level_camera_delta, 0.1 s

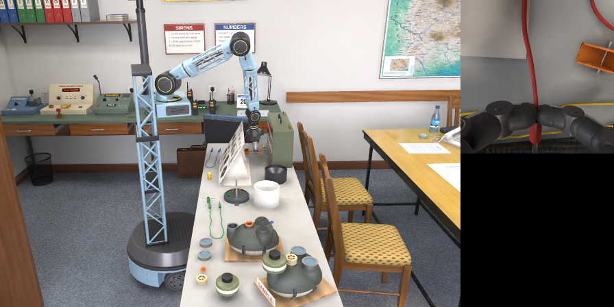R 152 971 2527, 6 98 21, -5 -20 98, 0, tips 0 -13 158, 30 114 166, 0 9 160, -30 113 166. Camera 1024, -1 36 93, 100 2 0

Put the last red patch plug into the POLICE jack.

R512502496507493493501t500507496i500502498m500488493r500498501
